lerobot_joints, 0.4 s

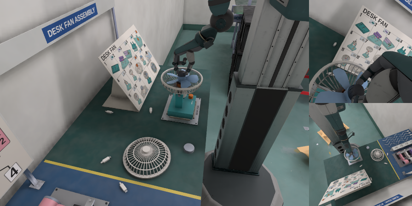R joints 99 61 135 -53 13, 24 -377 200, 13 -5 -99, -34 -94 0, 9, tips 8 30 123, 15 64 125, 6 44 67. Torso joints 939. Base. Camera 728 -350 608, -76 -16 -63, -17 98 -4
{"j1.pos": 99.0, "j2.pos": 60.6, "j3.pos": 134.5, "j4.pos": -53.0, "j5.pos": 13.4, "grip.pos": 9, "thumb_x.pos": 7.7, "thumb_y.pos": 30.0, "thumb_z.pos": 123.0, "index_x.pos": 15.2, "index_y.pos": 63.7, "index_z.pos": 124.8, "middle_x.pos": 6.2, "middle_y.pos": 43.7, "middle_z.pos": 66.9, "t1.pos": 938.7, "forward.pos": 0.0, "left.pos": 0.0, "turn_left.pos": 0.0}

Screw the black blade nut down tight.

{"j1.pos": 99.8, "j2.pos": 61.5, "j3.pos": 135.0, "j4.pos": -55.2, "j5.pos": 19.8, "grip.pos": 0, "thumb_x.pos": 21.3, "thumb_y.pos": 54.2, "thumb_z.pos": 115.0, "index_x.pos": 19.5, "index_y.pos": 40.4, "index_z.pos": 115.3, "middle_x.pos": 6.2, "middle_y.pos": 43.7, "middle_z.pos": 63.2, "t1.pos": 938.7, "forward.pos": 0.0, "left.pos": 0.0, "turn_left.pos": 0.0}
